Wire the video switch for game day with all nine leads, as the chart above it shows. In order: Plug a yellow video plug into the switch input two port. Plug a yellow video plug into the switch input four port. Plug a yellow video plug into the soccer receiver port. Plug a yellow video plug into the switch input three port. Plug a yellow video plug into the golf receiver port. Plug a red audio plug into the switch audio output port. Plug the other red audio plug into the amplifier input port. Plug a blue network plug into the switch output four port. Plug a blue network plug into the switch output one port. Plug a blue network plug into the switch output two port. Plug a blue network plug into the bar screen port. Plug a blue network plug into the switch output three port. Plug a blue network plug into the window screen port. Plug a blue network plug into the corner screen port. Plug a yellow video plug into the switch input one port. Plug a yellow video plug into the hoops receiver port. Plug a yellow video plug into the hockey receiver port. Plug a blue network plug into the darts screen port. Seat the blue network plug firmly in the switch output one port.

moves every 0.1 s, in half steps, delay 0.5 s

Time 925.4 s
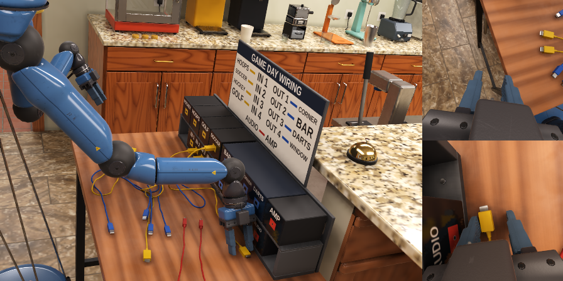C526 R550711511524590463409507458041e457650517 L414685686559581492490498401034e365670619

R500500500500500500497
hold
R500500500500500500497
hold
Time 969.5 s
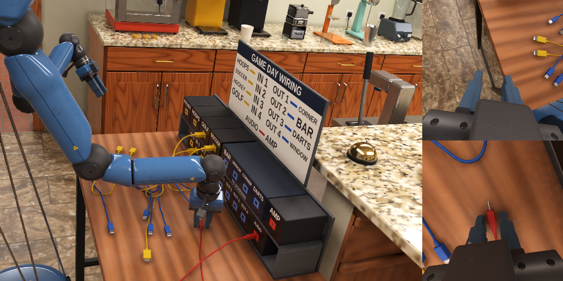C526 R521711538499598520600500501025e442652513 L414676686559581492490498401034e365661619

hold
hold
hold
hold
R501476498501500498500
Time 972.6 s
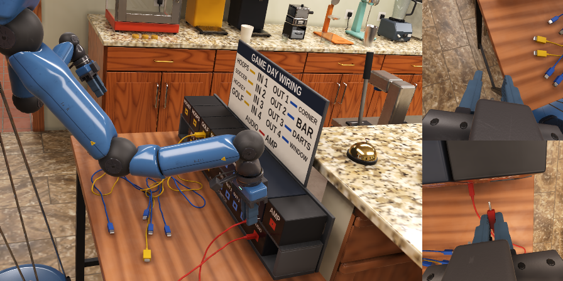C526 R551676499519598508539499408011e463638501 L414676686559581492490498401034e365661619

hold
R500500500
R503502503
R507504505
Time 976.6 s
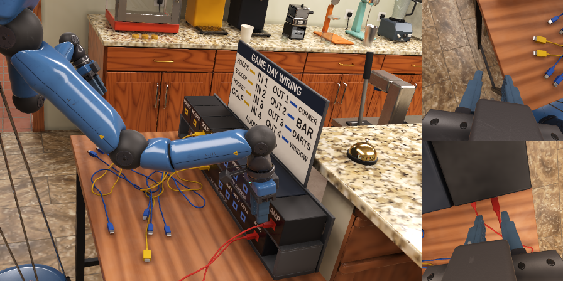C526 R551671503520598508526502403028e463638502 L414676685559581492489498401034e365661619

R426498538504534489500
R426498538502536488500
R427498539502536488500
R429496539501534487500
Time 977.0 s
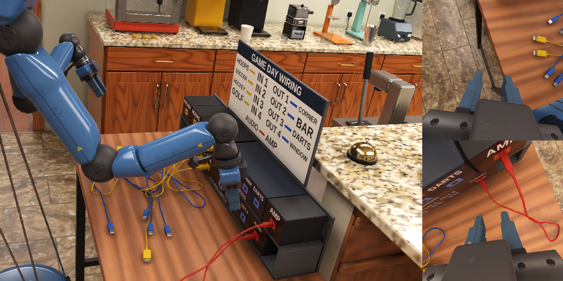C526 R534670512531595505499505400028e445651507 L414676685559581492489498401034e365661619

R430496537501534487500
R428498537499534487500
R428498537499534487500
R430500537498536489500
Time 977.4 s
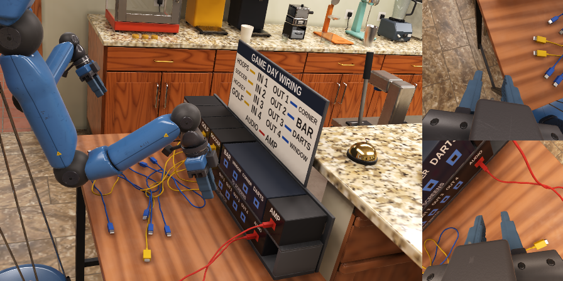C526 R518669520541591497473509404028e427658510 L414676685559581492489498401034e365661619

R433506534494534493500
R449528526491522507500
R469550514490512522500
R483548506491506524500
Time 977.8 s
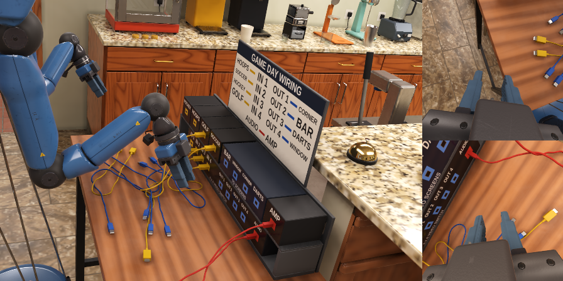C526 R500668530549586483447513416028e412661511 L414676685559581492489498401034e365661619

R492532503495502518500
R497514501498500510500
R498504499
hold
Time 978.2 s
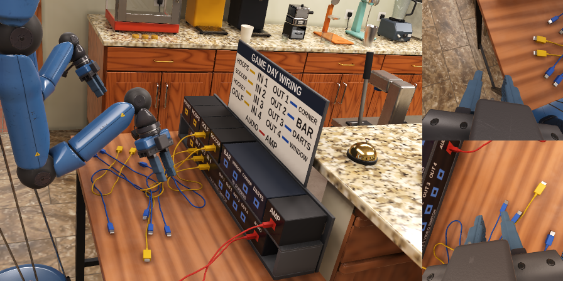C526 R490674534541586470435505424028e409662511 L414676686559581492489498401034e365661619

hold
hold
hold
hold
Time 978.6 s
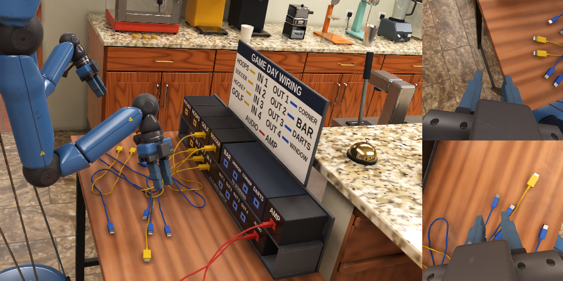C526 R489679535533589468434497425028e411661513 L414676685559581492489498401034e365661619

R502500501
hold
hold
hold
R500496500 L500494500
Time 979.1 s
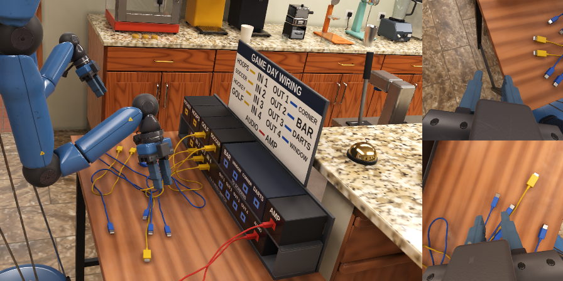C526 R489679535533589468434497425028e411661513 L414676685559581492489498401034e365661619

R500482500e500482500 L500482500e500482500
R500466500e498464499 L500468500e501464498
R500460500e498458499 L500462500e499458497
R498468499e498466499 L498466499e501464498
R498480499e498478499 L498478499e500478500
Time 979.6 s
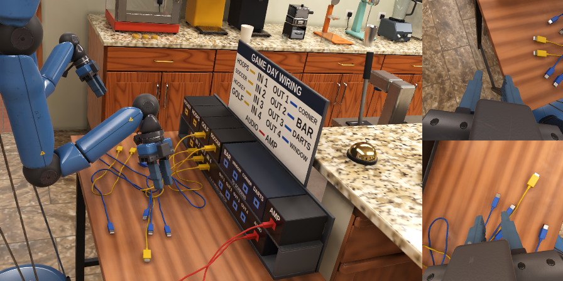C526 R489678535533589468434497425028e411661513 L414675685559581492489498401034e365661619

hold
hold
hold
hold
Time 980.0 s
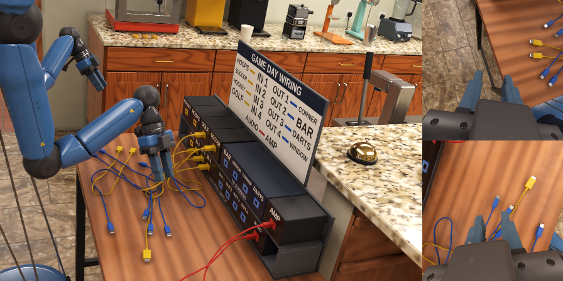C526 R489671535533589468434497425028e411653513 L414668686559581492489498401034e365653619

hold
R497504497503508497500
R496508494508518497500
R492514493510524495500
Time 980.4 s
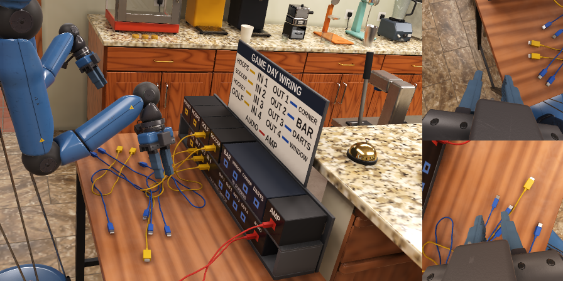C526 R489670535533589468434497425028e411653513 L414667686559581492489498401034e365652619

R490518492511530494500
R489520489512534492500
R489520489510534491500
R489522489511534489500
R489524489510532491500
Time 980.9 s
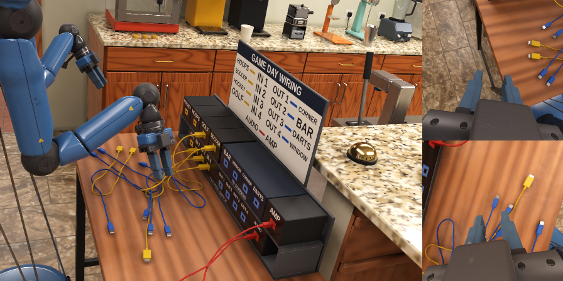C526 R489671534532589468428501431028e410653512 L414667686559581492489498401034e365652619

R489538489506532496500
R488554491503530503500
R491566495499522513500
R495570496497516520500
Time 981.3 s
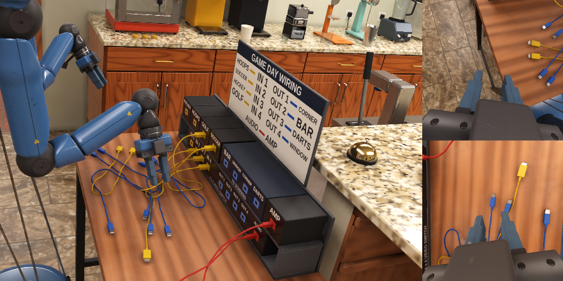C526 R486677531530590468412513455028e407653510 L414667686559581492489498401034e365652619

R497560497497510520500
R498542499499506515500
R498522499
hold
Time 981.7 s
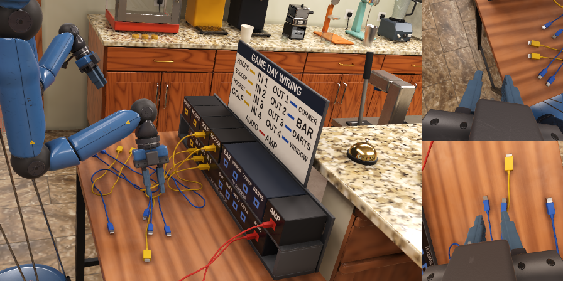C526 R484686530522591465404513474028e406653509 L414667685559581492489498401034e365652619

R498498499500500500500
hold
R500502500
R500512496499506502500
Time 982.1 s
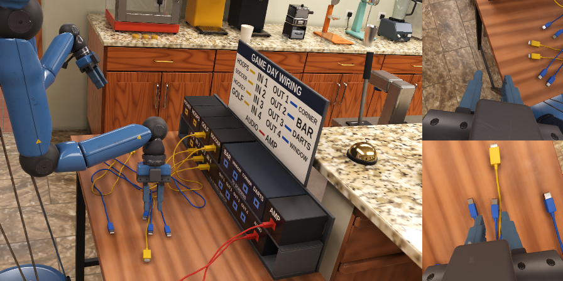C526 R483698529508592462402501481028e410653511 L414667686559581492489498401034e365652619

R499524491499514502500
R499536491500514500500
R499544491500512500500
R500538494
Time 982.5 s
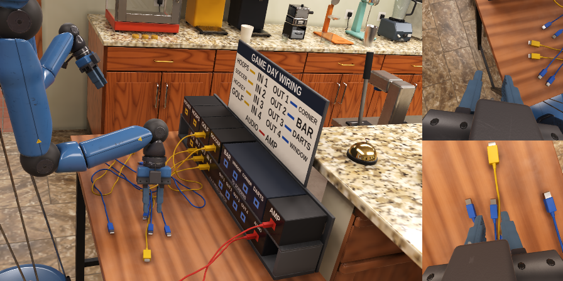C526 R483698529508592462402501481028e410653511 L414667685559581492489498401034e365652619

R501528498
R499516502
hold
hold
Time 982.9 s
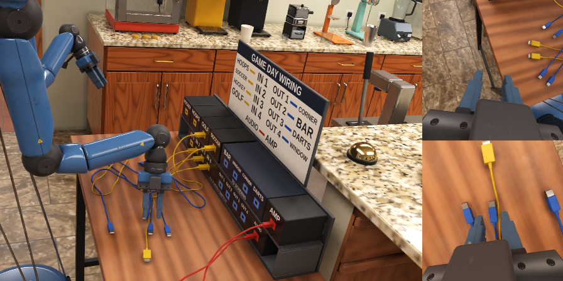C526 R483705527504592461401500490028e411653512 L414667686559581492489498401034e365652619

R500498500502502501472
hold
R501498498500500500500
hold
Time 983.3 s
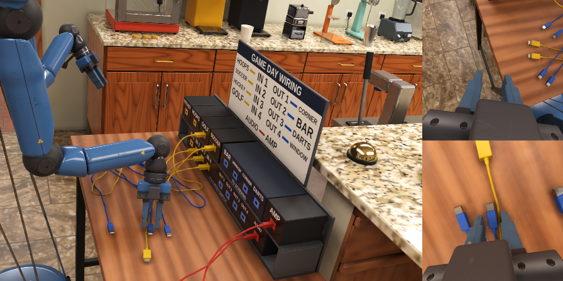C526 R483710527503592461400499492028e412653512 L414667686559581492489498401034e365652619

R498500499
hold
hold
hold
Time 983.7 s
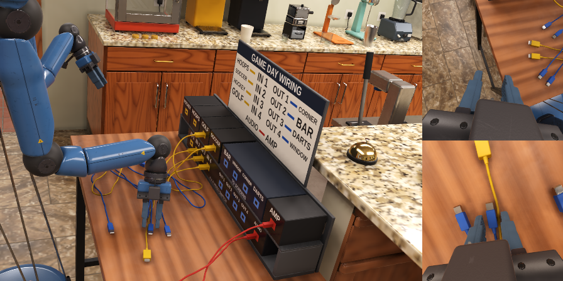C526 R483710527502592461400499492028e412653512 L414667685559581492489498401034e365652619

hold
hold
hold
hold
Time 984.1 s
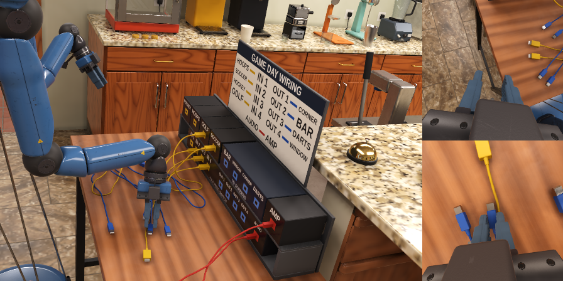C526 R483710527502592461400499492014e411653512 L414667686559581492489498401034e365652619

R500476500501500498500
R502448501500498496500
R510424502501490487500
R516406502502484477500
R521398502502482473500
R525400501503480471500
R531410503503474475500
R535426503503470482500
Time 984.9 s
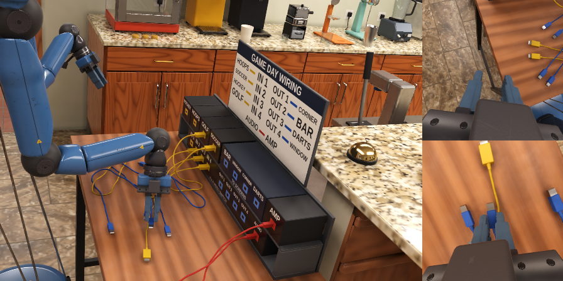C526 R484700527508592462401504489014e410653511 L414667686559581492489498401034e365652619

R539454504502466490500
R541478505501464498500
R541490505499464504500
R538496506496464505500
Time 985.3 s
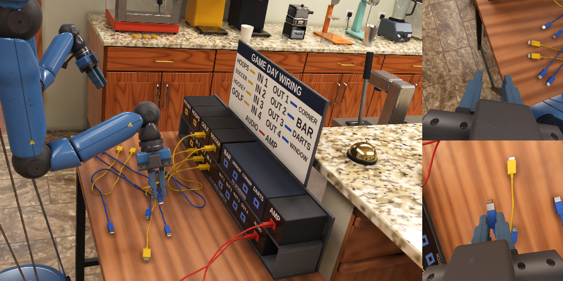C526 R489678528532589468407524473014e406653509 L414667685559581492489498401034e365652619

R538500506496464505500
R537500504496464505500
R539500504496464505500
R536500505494464504500
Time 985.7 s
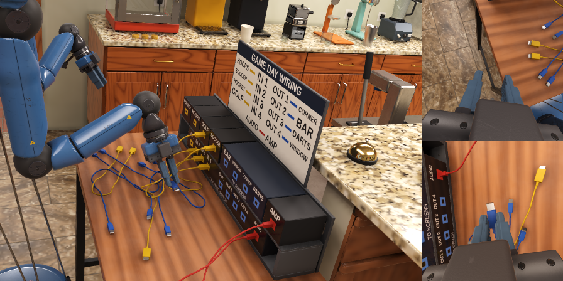C526 R499671529542588480420526447014e408653509 L414667685559581492489498401034e365652619

R536498505494464504500
R536500505494464504500
R539500504494464504500
R539498504494464504500
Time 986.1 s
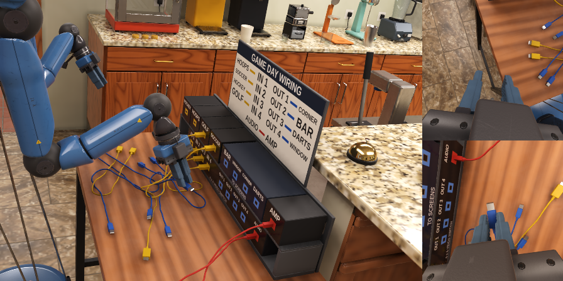C526 R508672530543590489437521426014e414652511 L414667686559581492489498401034e365652619

R537498504493464502500
R537500504493464502500
R536500505493464502500
R536498505493464502500
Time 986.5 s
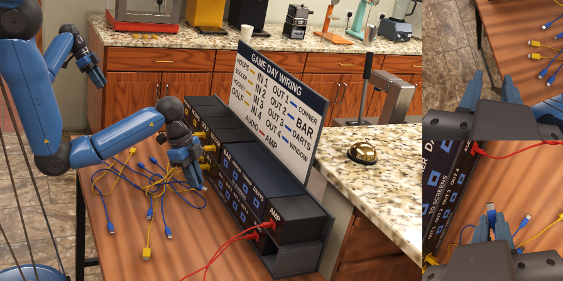C526 R515672531542591495456516411014e421651512 L414667686559581492489498401034e365652619

R537498504494464500500
R539500504494464500500
R537500504492464499500
R537502504492464499500
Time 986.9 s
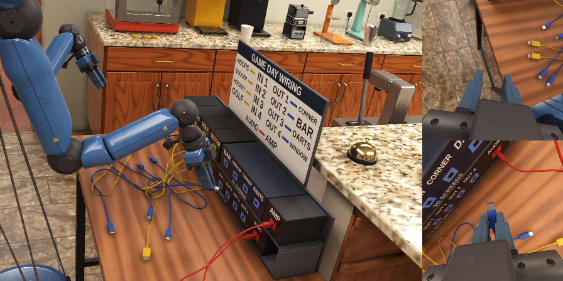C526 R524672532541591502483510402014e428649513 L414667685559581492489498401034e365652619

R536522505494466498500
R534544507494470498500
R526560506496480499500
R518570503498488499500
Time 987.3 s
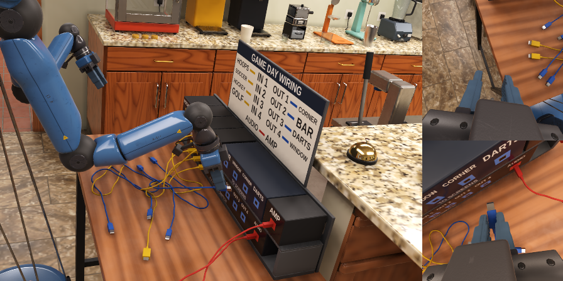C526 R533672533539592509514504401014e436646513 L414667685559581492489498401034e365652619

R512574502
R509570504501496498500
R506558502
R504544501500498500500
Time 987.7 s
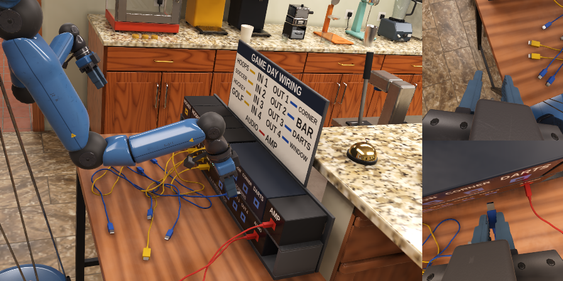C526 R540681535537592513532500405014e441644513 L414667686559581492489498401034e365652619

R502524501
hold
hold
hold
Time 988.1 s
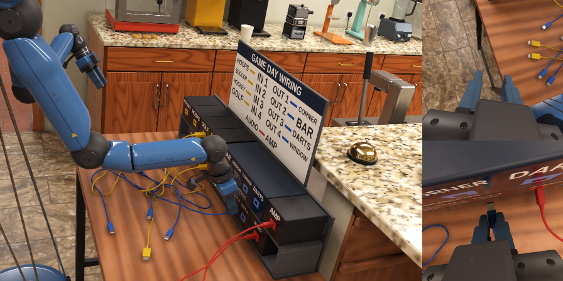C526 R542696535538592515535500407014e441644513 L414667685559581492489498401034e365652619

hold
R502500501
R506498502
R509498504
R509500504
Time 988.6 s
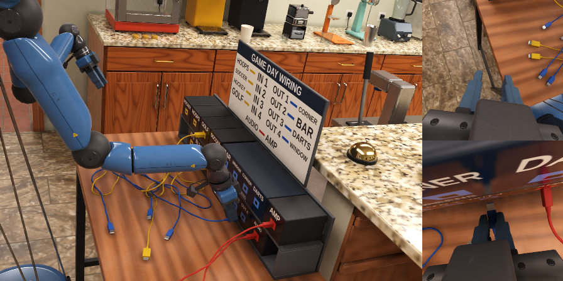C526 R542699535537592515536500407014e442643513 L414667686559581492489498401034e365652619

R509498504
R509498504
R509500504
R511500504
R515500506
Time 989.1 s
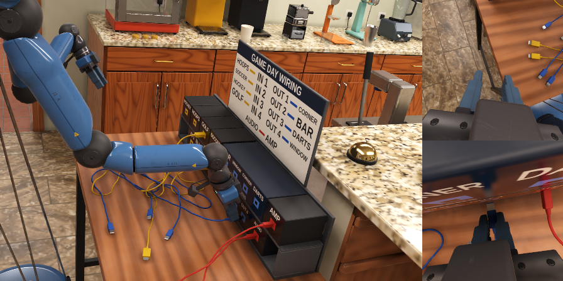C526 R544699536537592515536500407014e443642513 L414667686559581492489498401034e365652619

R517500506
R518500505
R521500506
R525500507
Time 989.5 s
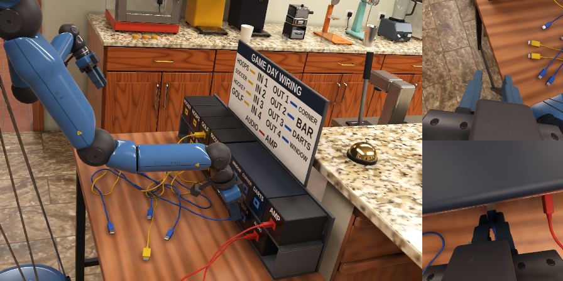C526 R545699536537592514536500407014e445641514 L414667685559581492489498401034e365652619

R527500508 L506502500
R527500508
R528500511
R534500513
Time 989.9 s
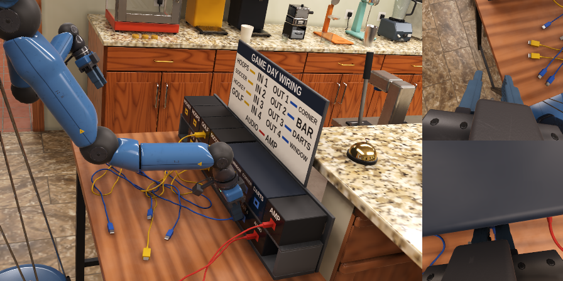C526 R546699537536592514536500407014e448640514 L414667685559580492489498401034e365652619

R538500512
R507508503500500500500
hold
hold
